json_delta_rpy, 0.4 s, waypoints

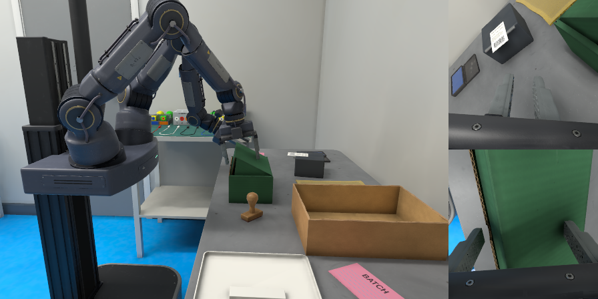R 498 -9 116, 19 0 -98, 98 0 19, 96. L 506 188 125, 88 -7 -47, -40 -65 -64, 22. Camera 507 -1002 395, -7 97 -24, 100 7 0

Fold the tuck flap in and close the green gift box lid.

{"right": {"position": {"x": -13.4, "y": 0.2, "z": -12.9}, "rotation": {"roll": -0.1, "pitch": 12.0, "yaw": 0.0}, "grip": 0.90}, "left": {"position": {"x": 53.4, "y": 11.0, "z": -9.1}, "rotation": {"roll": 13.9, "pitch": -3.0, "yaw": -9.1}}}
